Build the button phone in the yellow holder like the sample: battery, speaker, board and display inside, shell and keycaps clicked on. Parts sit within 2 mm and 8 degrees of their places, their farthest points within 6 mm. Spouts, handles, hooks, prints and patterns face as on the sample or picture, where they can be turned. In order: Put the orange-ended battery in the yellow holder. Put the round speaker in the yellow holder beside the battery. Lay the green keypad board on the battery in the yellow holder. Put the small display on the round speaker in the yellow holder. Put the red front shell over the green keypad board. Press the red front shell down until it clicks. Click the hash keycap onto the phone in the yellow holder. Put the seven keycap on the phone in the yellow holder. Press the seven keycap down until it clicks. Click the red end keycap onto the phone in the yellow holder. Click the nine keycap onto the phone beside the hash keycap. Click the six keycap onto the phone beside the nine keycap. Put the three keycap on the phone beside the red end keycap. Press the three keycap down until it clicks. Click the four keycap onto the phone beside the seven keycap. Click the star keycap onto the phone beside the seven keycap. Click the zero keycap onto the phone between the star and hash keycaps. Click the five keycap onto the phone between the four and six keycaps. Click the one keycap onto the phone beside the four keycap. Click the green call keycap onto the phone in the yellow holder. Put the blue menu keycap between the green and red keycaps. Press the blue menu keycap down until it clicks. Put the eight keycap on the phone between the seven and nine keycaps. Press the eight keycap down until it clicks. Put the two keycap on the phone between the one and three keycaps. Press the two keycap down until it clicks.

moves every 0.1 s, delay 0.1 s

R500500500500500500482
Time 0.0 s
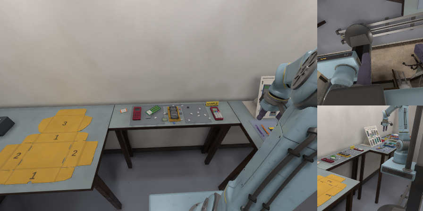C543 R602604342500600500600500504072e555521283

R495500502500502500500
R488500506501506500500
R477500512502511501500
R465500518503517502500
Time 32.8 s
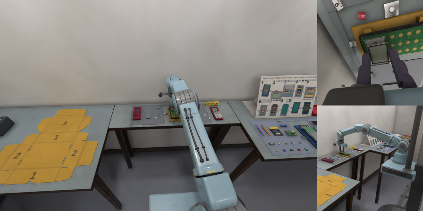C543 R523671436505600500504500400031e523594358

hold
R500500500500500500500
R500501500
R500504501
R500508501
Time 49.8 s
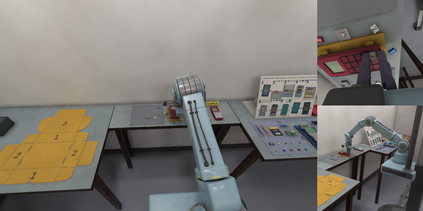C543 R528673413500600499504499400014e522572349

hold
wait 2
R500495500
R501490500500499500500
R504489499500494500500
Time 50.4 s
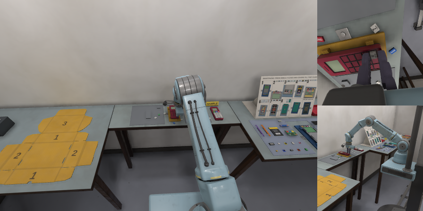C543 R529673413500600499504499400014e523572349

R509490499500488500500e514491497
R517496498501479500500
R522501498501472500500
R519505498500475500500
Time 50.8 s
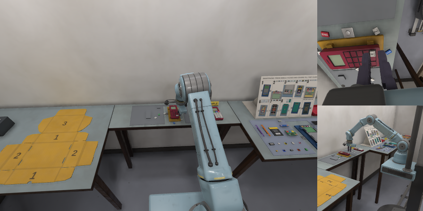C543 R533669413500600500522500402014e528568348

R512506499500484500500
R505504499500492500500
hold
R500500500
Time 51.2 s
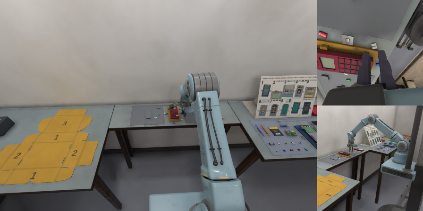C543 R538671412500600500547500412014e534568348

hold
R500502500
R500511500
R500520500
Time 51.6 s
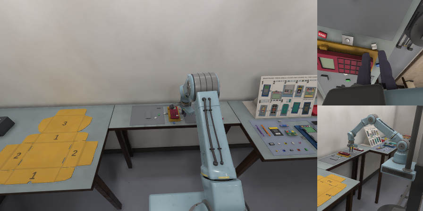C543 R538671412500600500547500412014e534568349

R501519500
R500513500
R500510500
R500510500
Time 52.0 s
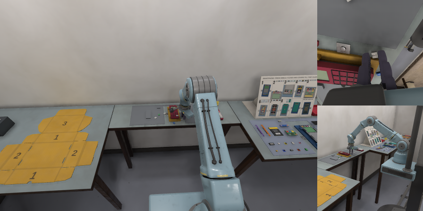C543 R539679412500600500547500412014e534573351

R500507500
R500504500500500500495
hold
R501501499
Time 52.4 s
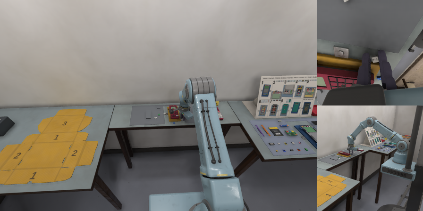C543 R539681412500600500547500412012e534575352

hold
hold
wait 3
R500489499
R500478499
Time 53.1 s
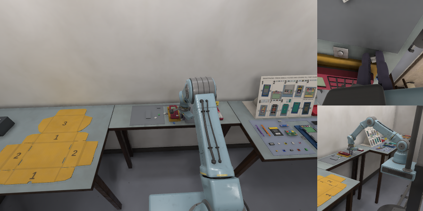C543 R539681412500600500547500412010e534574352

R496471501500504500500
R490472503500508500500
R481477506500514500500
R476486507500519500500
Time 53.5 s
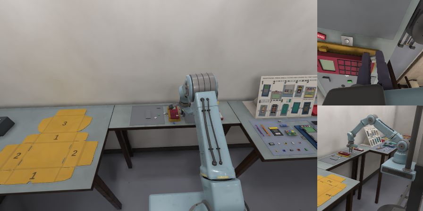C543 R537670412500600500542500409010e532568348

R473498508500520500500
R474506507500520500500
R480508505500516500500
R487506504500510500500
